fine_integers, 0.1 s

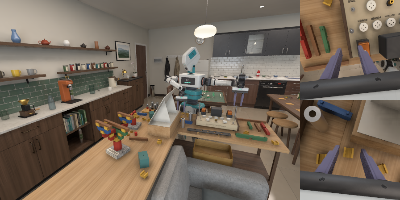R 541 147 81, 36 20 -91, 49 -87 0, 58. L 341 652 211, 6 1 -100, 33 -94 1, 44. Base. Camera 1875 955 660, -69 -67 -28, -69 72 -3
54098,14746,8091,-28800,-7468,-6160,5816,34148,65244,21127,30923,5240,973,4371,0,0,0

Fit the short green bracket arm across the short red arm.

54201,14648,8137,-28755,-7589,-6142,5815,32017,70729,19109,30977,5243,642,4371,1,4,1
